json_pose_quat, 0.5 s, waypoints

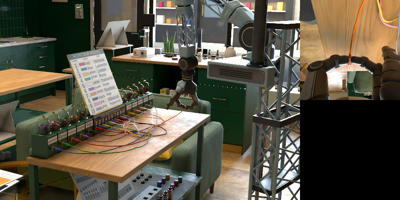R 551 -111 943, 14 -15 -98, 95 31 9, 4, tips 0 -15 157, 30 101 174, 0 12 160, -30 99 175. Base. Camera -1015 1937 1569, 65 -73 -22, -74 -67 2
{"arm": {"position": [0.551, -0.111, 0.943], "rotation": [0.104, 0.586, 0.804, -0.020], "gripper": 0.004, "thumb": [0.000, -0.015, 0.157], "index": [0.030, 0.101, 0.174], "middle": [0.000, 0.012, 0.160], "ring": [-0.030, 0.099, 0.175]}, "base": [0.000, 0.000, 0.000]}

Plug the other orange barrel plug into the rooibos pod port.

{"arm": {"position": [0.597, -0.119, 0.973], "rotation": [0.116, 0.437, 0.891, 0.052], "gripper": 0.000, "thumb": [0.000, -0.001, 0.149], "middle": [0.000, -0.009, 0.147], "ring": [-0.030, 0.095, 0.176]}}
